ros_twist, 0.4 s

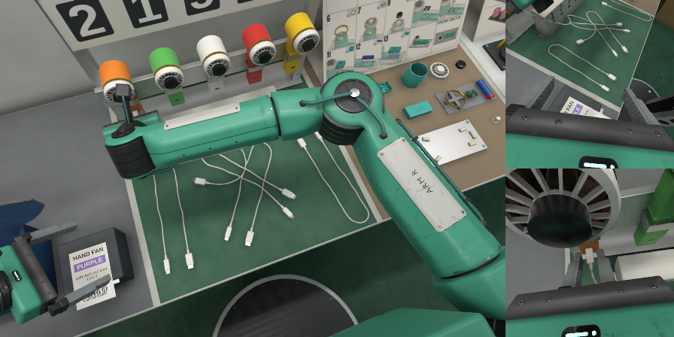R 693 189 133, 77 1 -64, 2 -100 0, 23. L 414 325 181, 26 -72 -65, -94 -34 1, 110. Base. Camera 253 84 766, 34 -15 -93, -34 -94 3

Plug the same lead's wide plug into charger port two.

right_twist: {linear: {x: -0.016, y: -0.001, z: 0.008}, angular: {x: 0.00, y: 0.02, z: 0.02}}
right_gripper: {position: 0.027}
left_twist: {linear: {x: -0.001, y: 0.000, z: 0.001}, angular: {x: 0.00, y: 0.00, z: 0.00}}
left_gripper: {position: 0.110}
cmd_vel: {linear: {x: 0.000, y: 0.000}, angular: {z: 0.000}}
